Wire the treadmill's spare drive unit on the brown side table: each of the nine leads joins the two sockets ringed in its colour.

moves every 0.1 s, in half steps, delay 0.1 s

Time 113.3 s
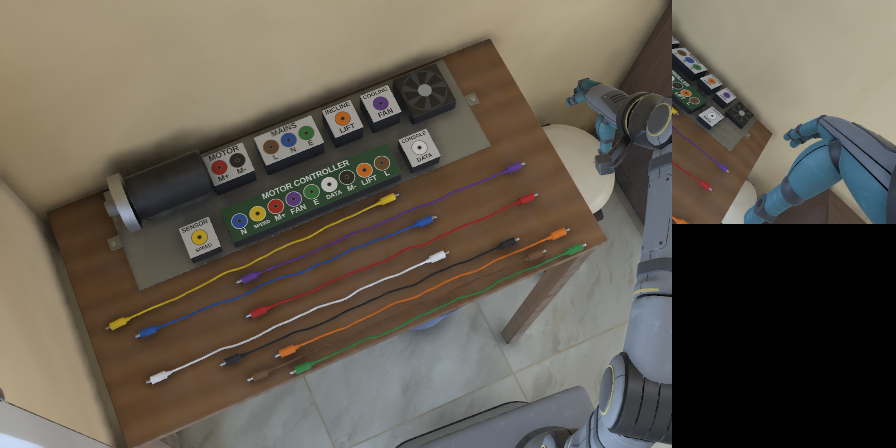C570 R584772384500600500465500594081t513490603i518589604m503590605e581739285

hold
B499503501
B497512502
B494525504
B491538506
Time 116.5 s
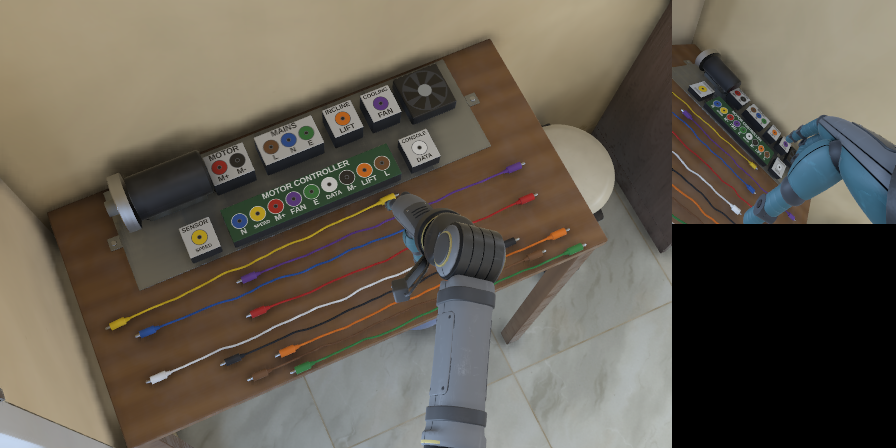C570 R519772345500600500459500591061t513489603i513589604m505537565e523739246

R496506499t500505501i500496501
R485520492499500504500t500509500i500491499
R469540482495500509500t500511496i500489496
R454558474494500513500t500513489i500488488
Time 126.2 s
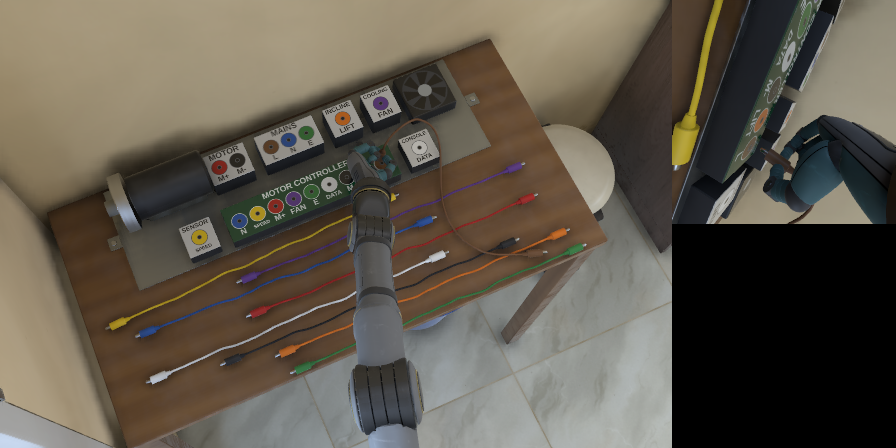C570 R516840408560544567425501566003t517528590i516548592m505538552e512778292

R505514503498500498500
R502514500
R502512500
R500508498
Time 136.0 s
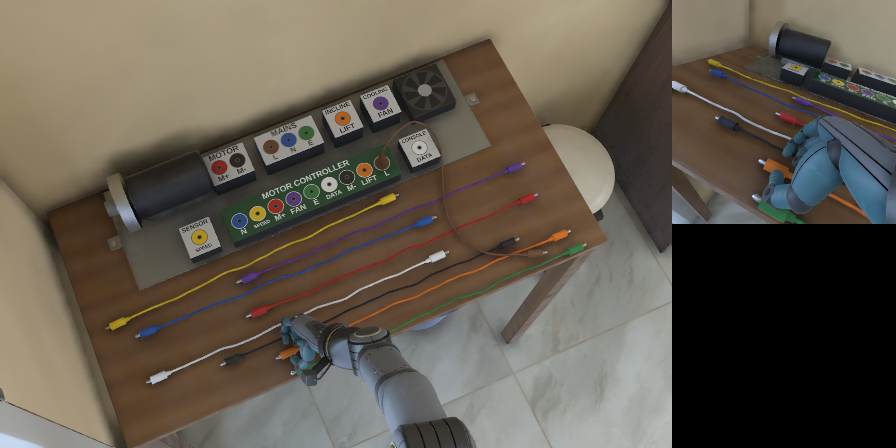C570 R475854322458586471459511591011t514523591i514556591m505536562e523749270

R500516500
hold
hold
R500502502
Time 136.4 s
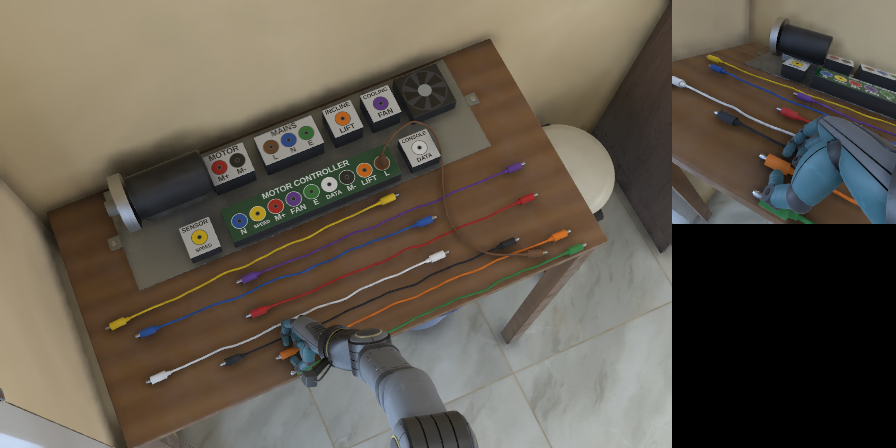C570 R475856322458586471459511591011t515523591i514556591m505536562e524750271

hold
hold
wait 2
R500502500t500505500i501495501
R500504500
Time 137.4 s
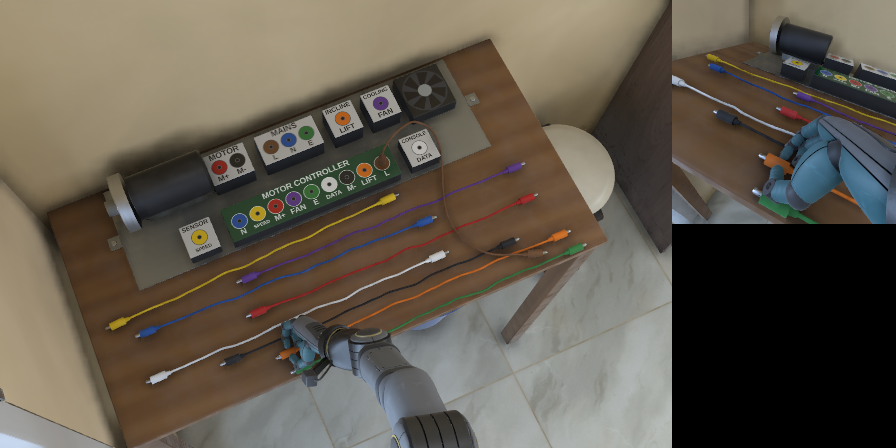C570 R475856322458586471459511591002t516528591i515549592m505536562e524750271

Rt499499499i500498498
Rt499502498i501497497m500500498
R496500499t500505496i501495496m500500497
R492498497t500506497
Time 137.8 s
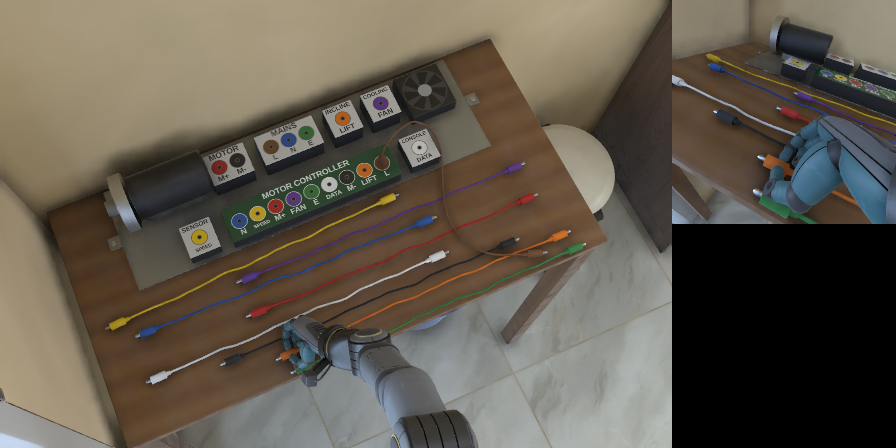C570 R475856322458586471459511591003t516527590i516548591m505536561e524750271

R485498494t500508497i501493497m500500497
R478498491t500505498i501495498m500500497
R476500489t499503499i500497499
R474502488t500503499m500500497
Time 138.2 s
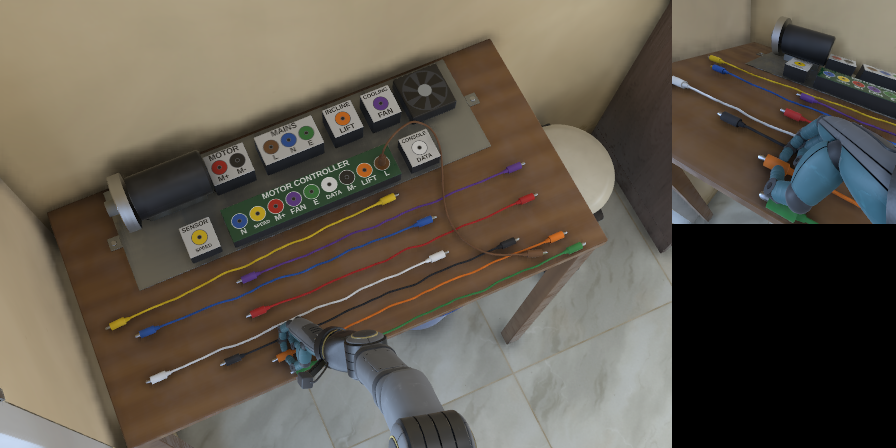C570 R473856321458586471459511591003t516527590i516548592m505537558e523750271

hold
Rm500501498
hold
R498500500
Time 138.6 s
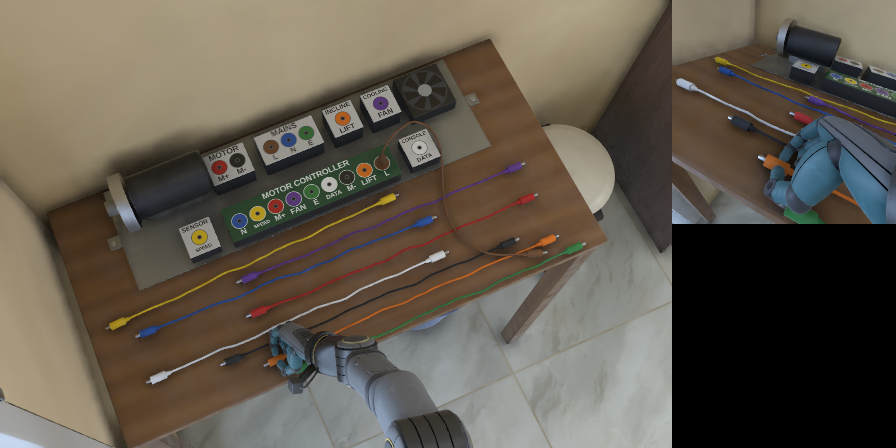C570 R470856320458586471459511591003t515527590i515548592m505537555e522750271

hold
hold
R500500500502500500500t500502499i500498499
R500500500504500501500t499500500i500499500
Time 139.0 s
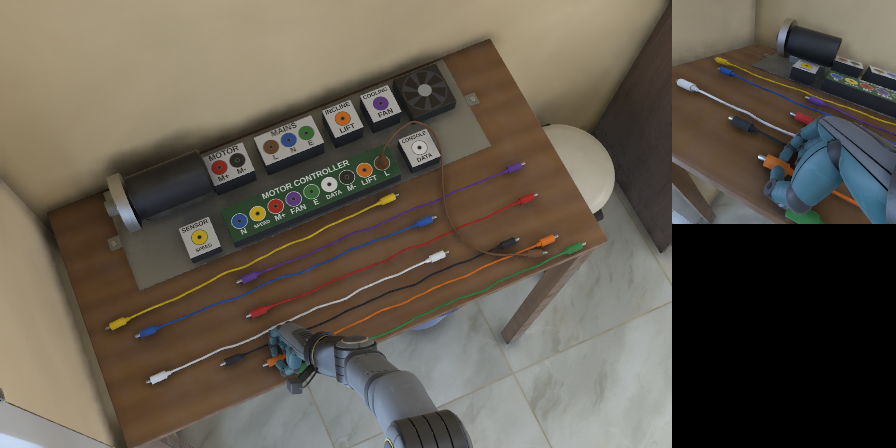C570 R470856320458586471459511591003t515527590i515548592m505537555e522750271

R502502500507498503500t500499500i500501500
R502502500509498505500t500498500i500502500
R502506498511498506500t500497500i500503500
R502508500513498506500t500496500i500504500
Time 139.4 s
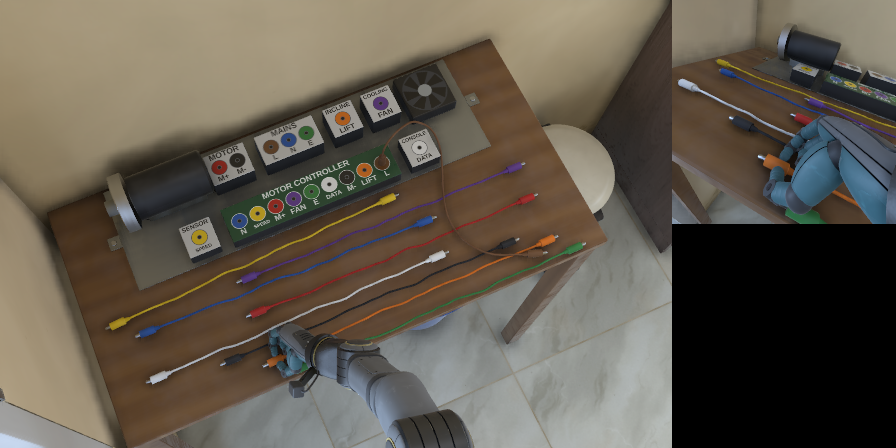C570 R470857320456586475458504591007t515524590i515550592m505537555e523750271

R502506500511498505500t499496500i499507500m500499503
Rt499499500m500500505
R502502500m500499506
Ri499503500
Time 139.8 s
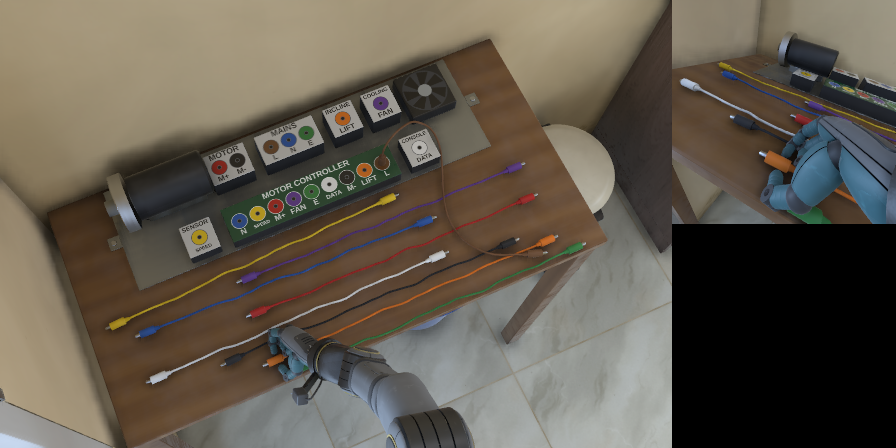C570 R470857319455587478457500590011t515522590i515555591m505536560e523750272

R500502502m500500503
Rt499501500
hold
hold
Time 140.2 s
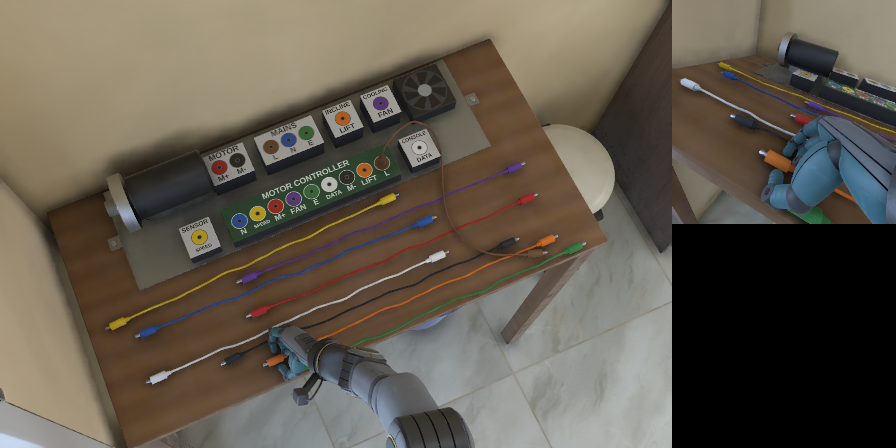C570 R470857320455587478457500590011t515523590i514556591m505537562e523751272

Rm500500501
Rt499500501i500501501
hold
hold
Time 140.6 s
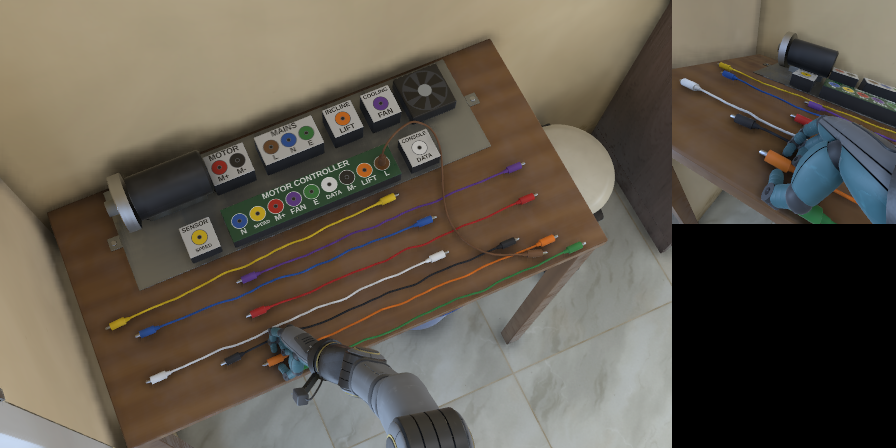C570 R470857320455587478457500590011t515523591i515556591m505537562e523750272

Ri499501501
hold
Rt498500500
hold
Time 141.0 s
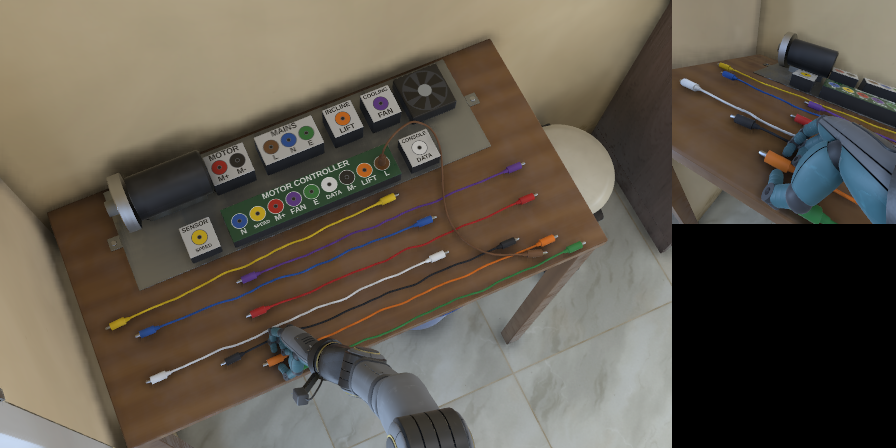C570 R470857320455587478457500590011t515523591i514556591m505537563e523750272

Rt499502500i500499501
Rt500505500i501495500
hold
R500502500i500495500
Ri500495500
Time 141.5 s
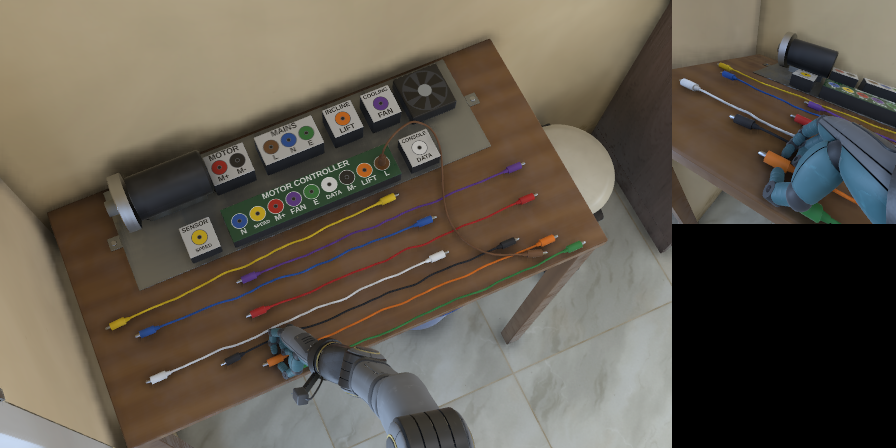C570 R470857320455587478457500590005t515526590i515552592m505537563e523751272

Ri500495500
Rt499498499i500499499
Rt500503497i501496497m500500498
Rt501508496i502492495m500500497
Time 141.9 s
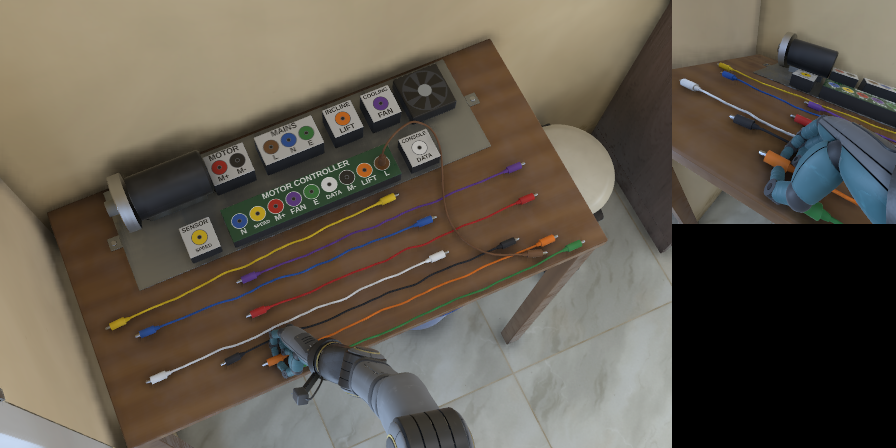C570 R470857320455587478457500590004t515526590i515550591m505537563e523751272

hold
R500498502t500504499i500496499m500500497
R500486502
R501470506m500500497
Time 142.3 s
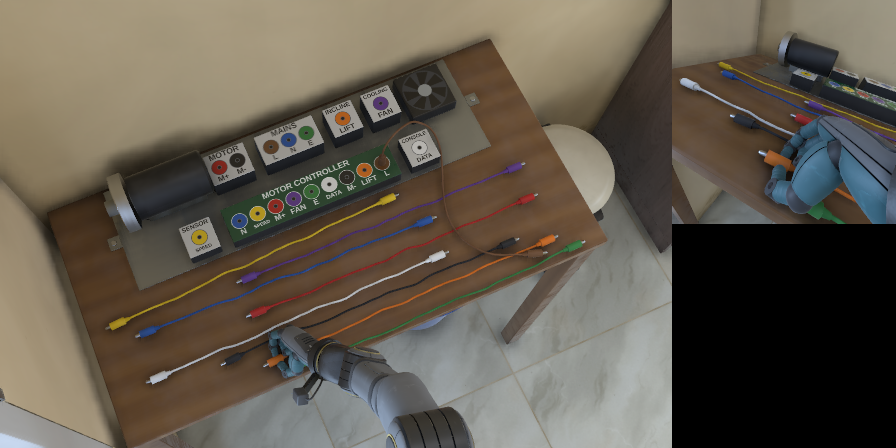C570 R470857320455586478457500590002t515528589i516548591m505537559e523750272

R502450516505500493500t501505498i501495498
R504436530512498484500
R505422548521494475500m500500497
R505414562524492468500
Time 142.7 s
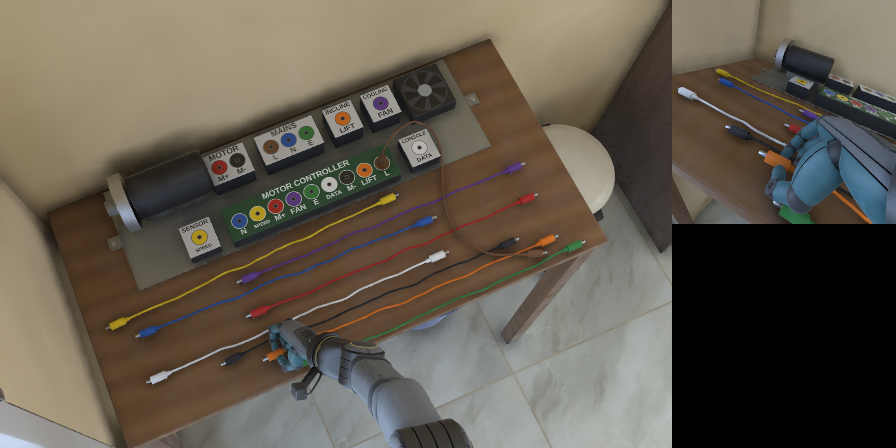C570 R471848324461590482456499590002t515528590i515548591m505537556e522746265

R507410574527492466500
R509408579529492463500
R518410584529492463500m500501499
R528416585529492463500t501506498i501494497
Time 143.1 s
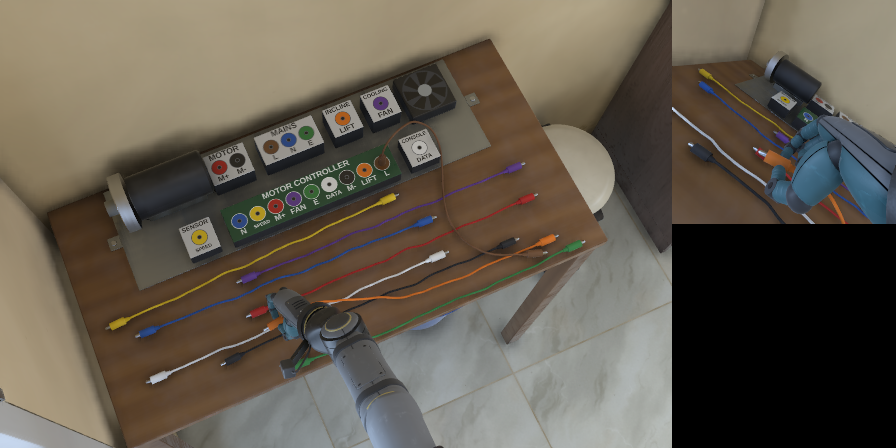C570 R472835335478597494452494587002t515528590i515548591m505537554e518743258

R544426585529492463500m500501499
R562440582529492462500t501507498i501493497
R580456575527492462500t501508497i501492496
R591470570527492462500t501509496i502491495
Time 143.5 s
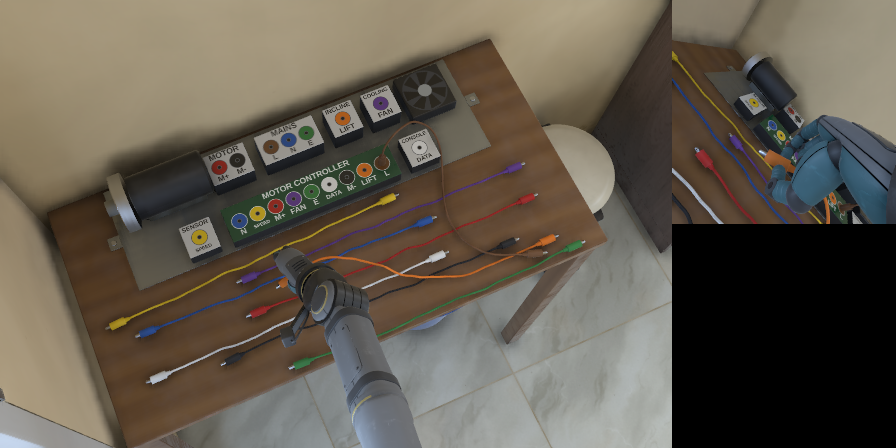C570 R480823349499599510446491584003t515528590i515548592m505538553e516743257

R598480567527492464500t501511495i502490494
R602484564529492463500i502489493
R604486564529492463500
R602486564529492462500t502511495
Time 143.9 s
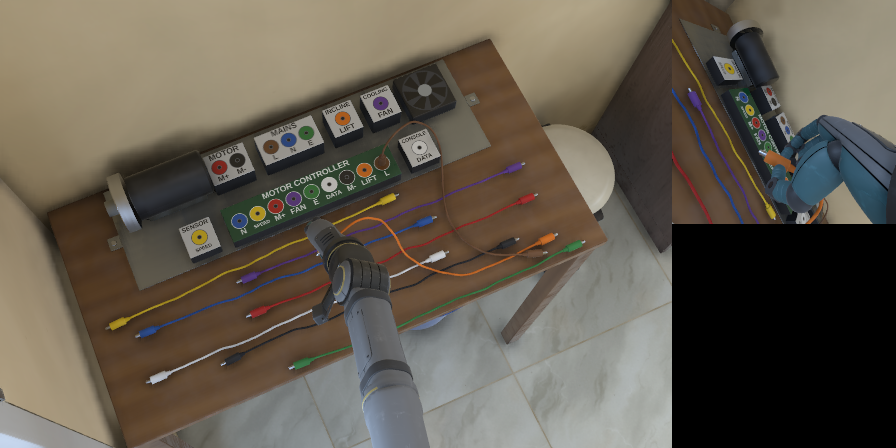C570 R499819362521594528439490579002t514528590i519548591m505538553e518744260

R593488572529492462500i499489493
R580492581529492462500
R552498598529492463500
R522504608527492464500
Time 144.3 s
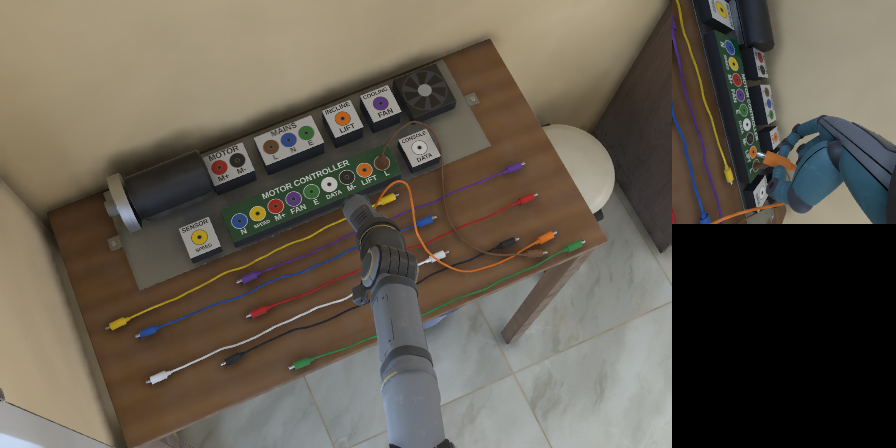C570 R514817376538581544434491574002t514528590i518548591m505538553e520747266

R490512613527492464500
R470522611529492463500
R458538599529490463500
R458558585529490463500
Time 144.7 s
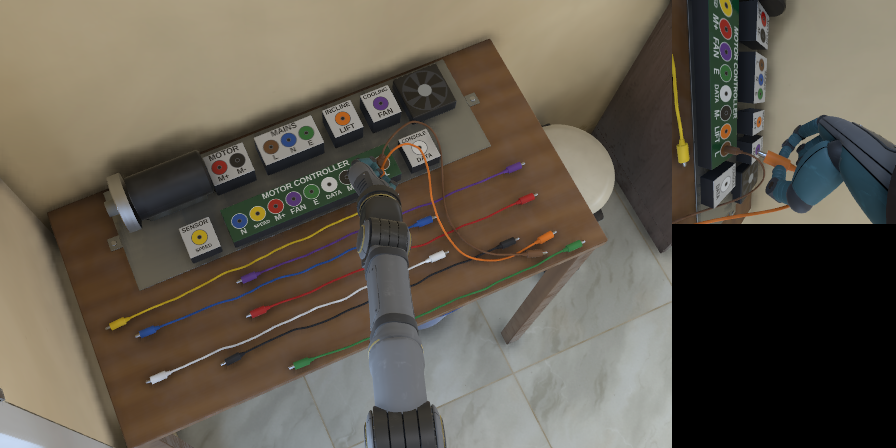C570 R513819393550567556429494571002t514528590i517548591m505538553e512758279

R466574559527492466500t503512494
R477584538524494470500
R486578518517496479500e472560528
R495568507t503511495i500490494e489544522
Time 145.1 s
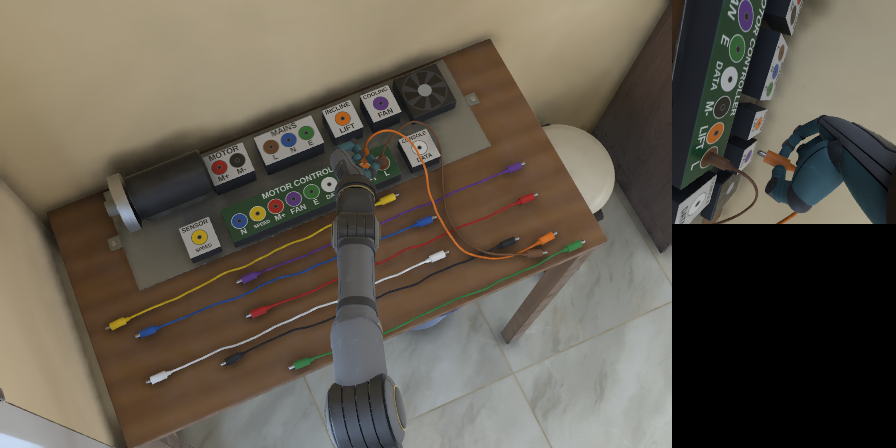C570 R508830403558548566426498567002t515528590i517548591m505538553e503771286

R498546502t503507497i500493496
R500526500t502505498i499495497
hold
Rt501505498
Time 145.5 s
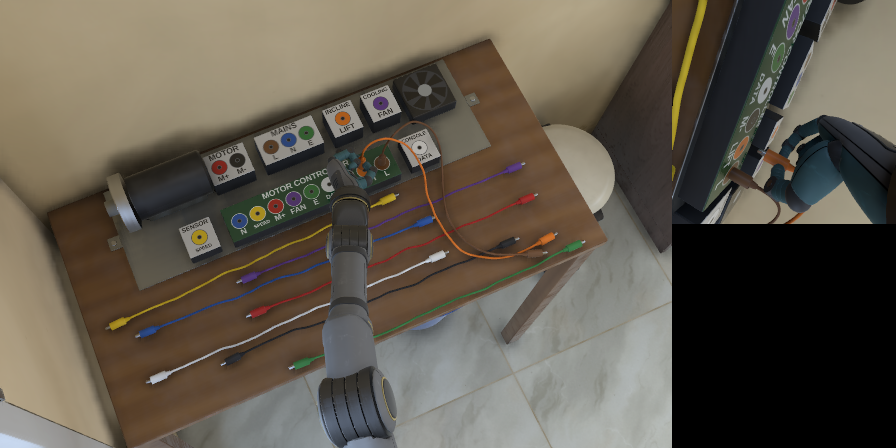C570 R507838404559544568425498566003t517528590i516548591m505538553e502775288

Ri500495498
hold
hold
hold
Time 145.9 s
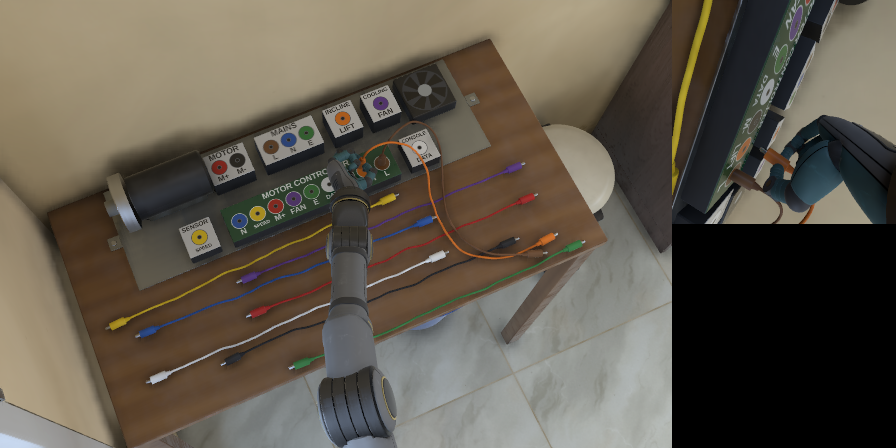C570 R507838404559544568425498566003t517528590i515548592m505538553e502775288

R507508505493500493500
R514516510488500488500
R514520510
R507518507
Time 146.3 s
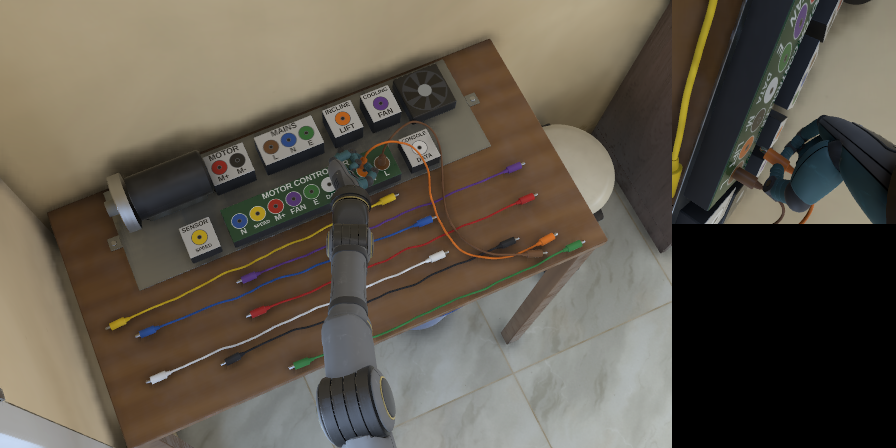C570 R508839404561544566425504566003t517528590i515548592m505538553e501777289

R502514502
R502512500
R500508500
R498506498
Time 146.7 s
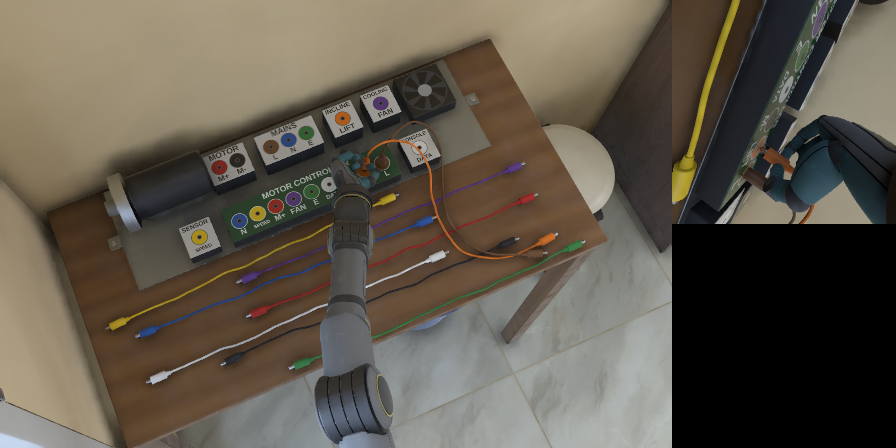C570 R509842405561544566425506566003t517528590i515548592m505538553e501779290

R497506496
R497508496
Rt500505498i501494497
Rt500507498i501493496
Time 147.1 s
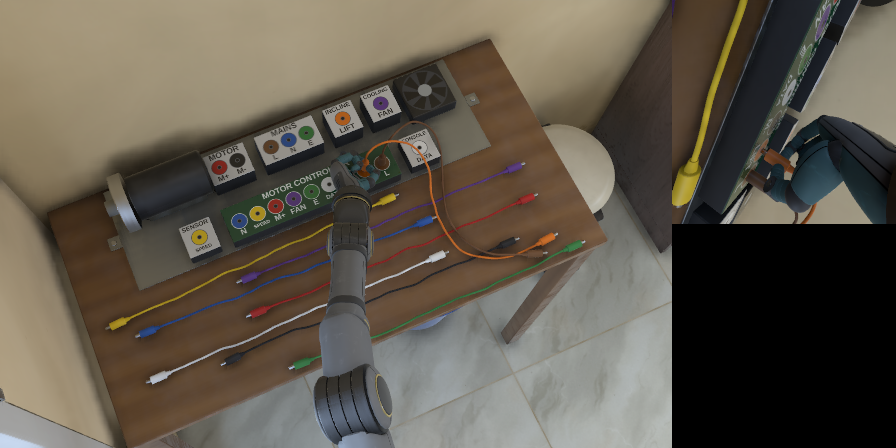C570 R509842404561544566425505566003t516528590i515548592m505538553e501779289

Rt501508497i502491495
Rt501509496
Rt501510496i502489494
Rt501511495i502488493
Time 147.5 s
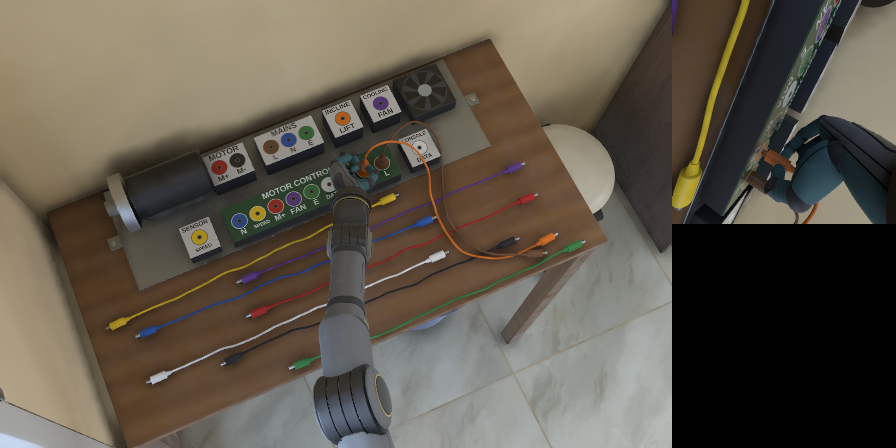C570 R509843404561544566425505566002t516528590i516548592m505538553e501779289

Rt503518490i503482487
R502504498500500502500t504526481i504475477
R504506497503500504500t504527480
R504510499505500505500i507475477
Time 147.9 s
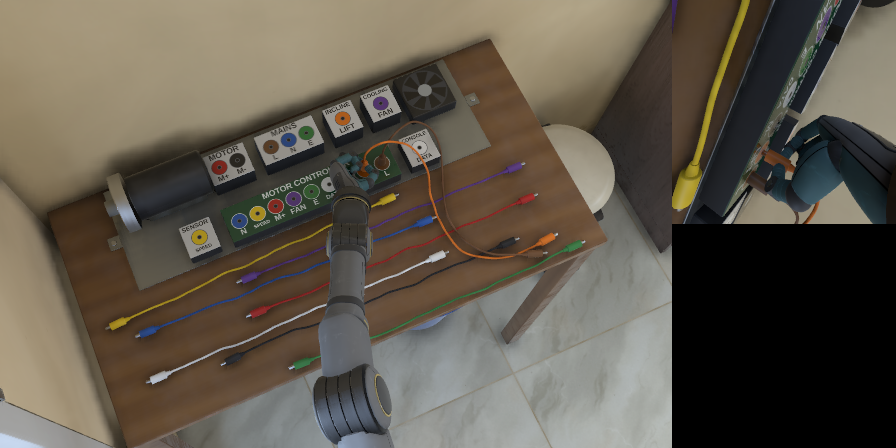C570 R509843404561544566425504566001t516529590i515548591m505538553e501779290

R504516499507500507500
R504522499509500509500
R502524498510500511500
R504526497507498509500
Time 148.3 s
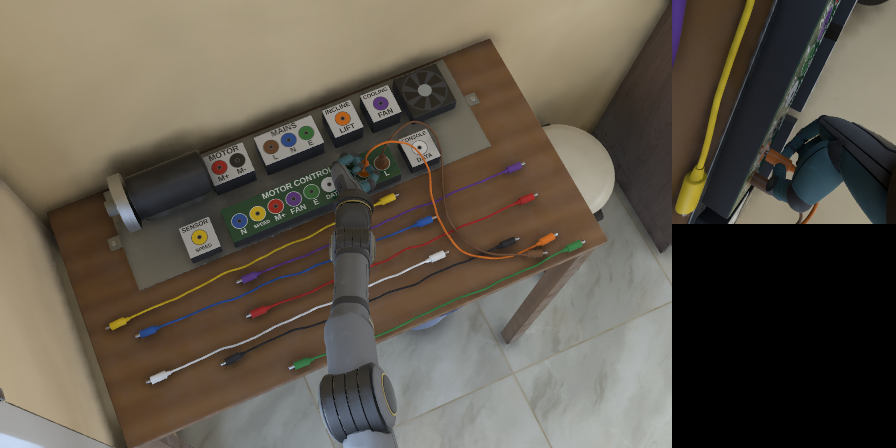C570 R509844404559543568425498566000t515530590i515548591m505538553e503779291

R502520500
R500520500501500504500
hold
R500518500498500500500
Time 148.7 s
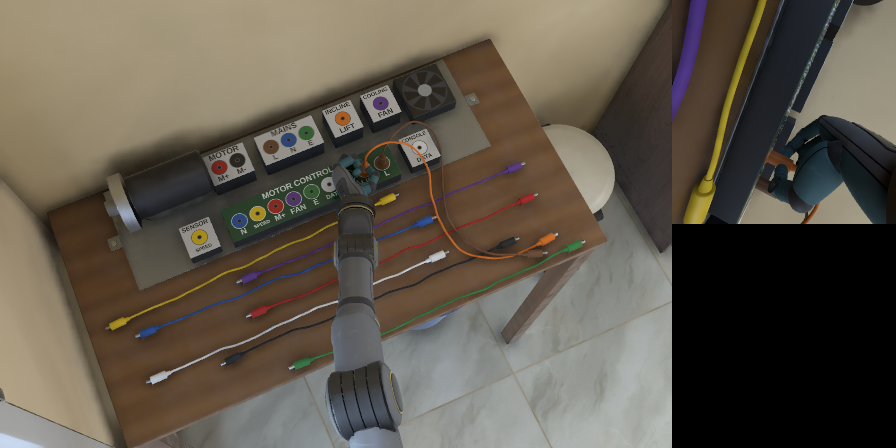C570 R509845404557543570425493566000t513530589i515548591m505538553e505780291

hold
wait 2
R502506500493500495500t504515492i503484490
R502496500491500491500t500499500i500499500
R500492500490500489500i500501500
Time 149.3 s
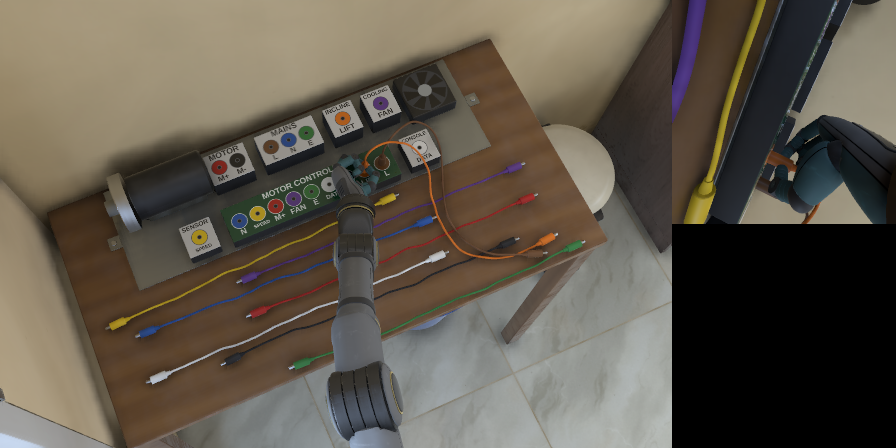C570 R509845404557544569425495566001t513530590i516548592m505538553e504779291

R500490500493500491500t500499500
R495474495t500499499i500501499
R490456487498500498500t500498499i500502499
R480432477497498505500t500494500i499506499m500499503
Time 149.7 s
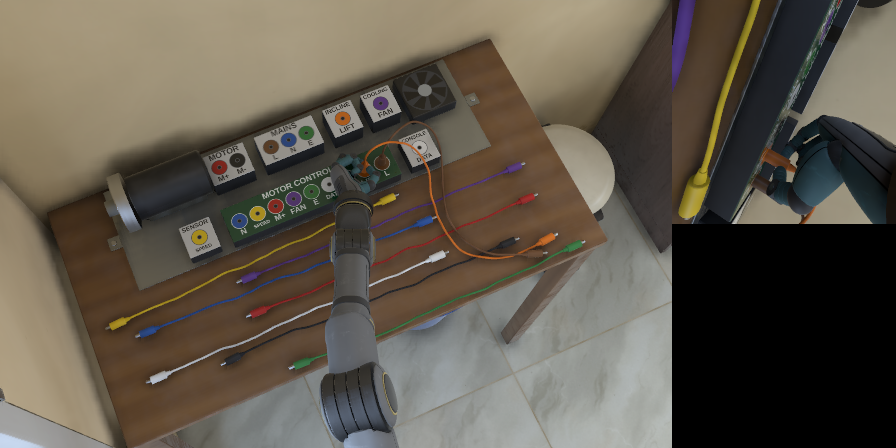C570 R508842404559544567425501566004t513527590i515551592m505538553e502777289

R475418469496496513500t500495501m500500505
R473412464492492525500t501497501i499503500m500500505
R474412459489490536500m500500505
R468426448484488541500m500499504
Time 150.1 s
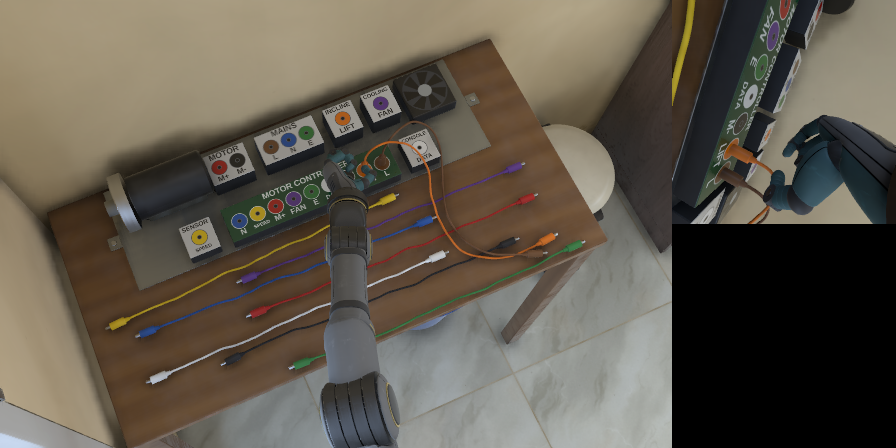C570 R504830399554551567423496564011t514523590i514556591m505537558e507764283

R462442435482486543500m500499504
R452462422478486542500
R450476416476486542500
R447486415473486540500
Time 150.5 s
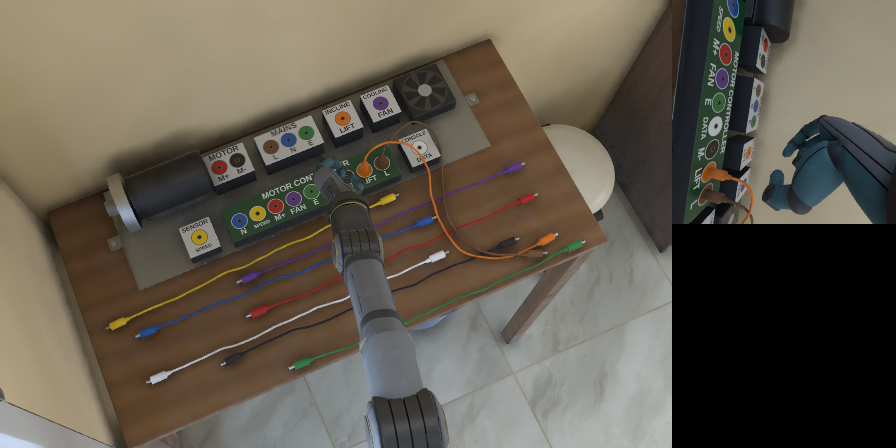C570 R497821388535568564421484559011t514523590i514556591m505536562e521754276

R447494415471488540500
R447496413469492539500
R447498413465496537500
R447498413463498536500
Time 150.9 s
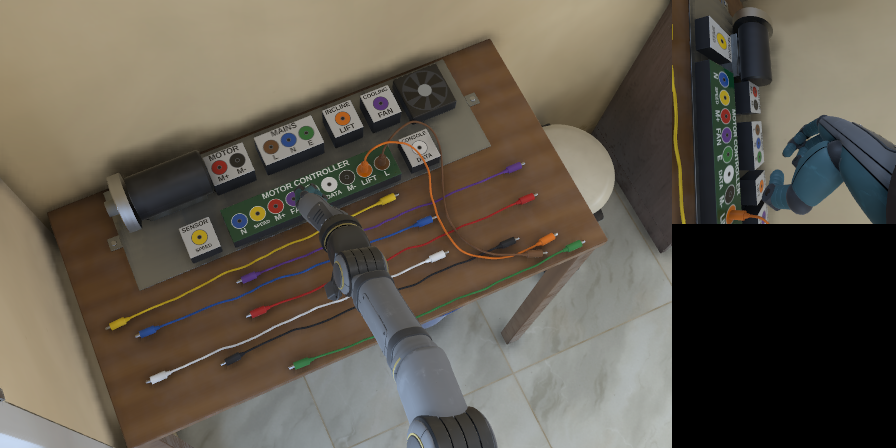C570 R488821373514583554422476558011t514523590i514556591m505536562e532750270

R447500415460500534500
R449500414460504532500
R449500414460506530500
R449500414460508528500
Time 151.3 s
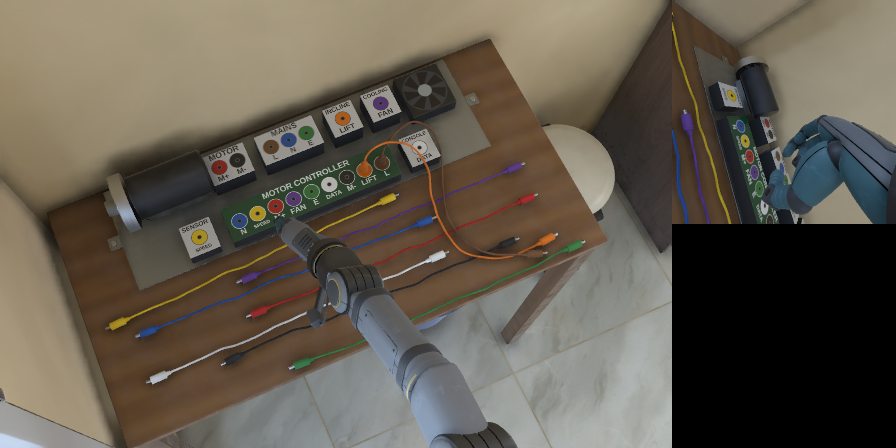C570 R479821358498594534427475564011t514523590i514556591m505536562e535747265

R448502417460510528500
R448506417462514528500
R450514416461516526500
R452530420461516526500
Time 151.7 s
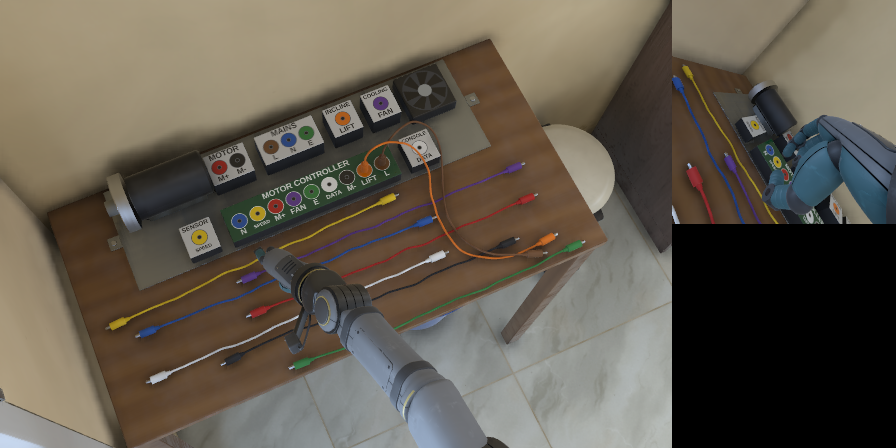C570 R470822343484598513435480574011t514523590i514556591m505536562e534745261

R457546425461518526500
R463562437461518526500
R470574448461520526500
R476580459463520525500
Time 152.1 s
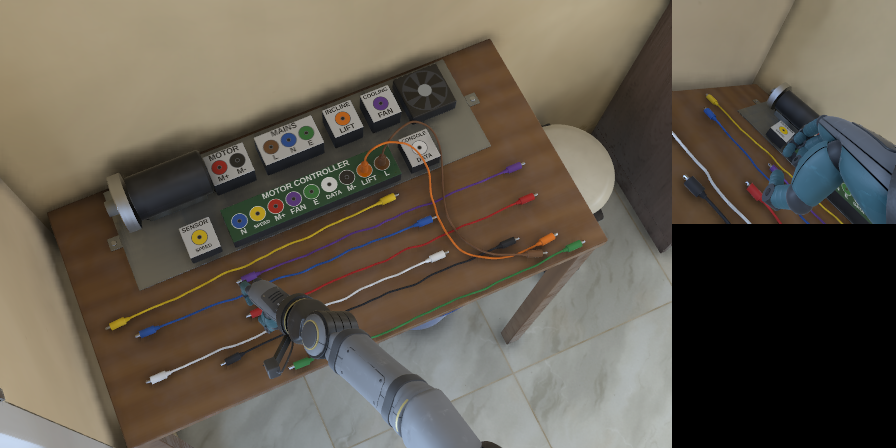C570 R462831329468594492447490584011t514523590i514556591m505536562e535747264

R481580468465522525500
R484574474472518518500
R487568478482512513500
R492546483
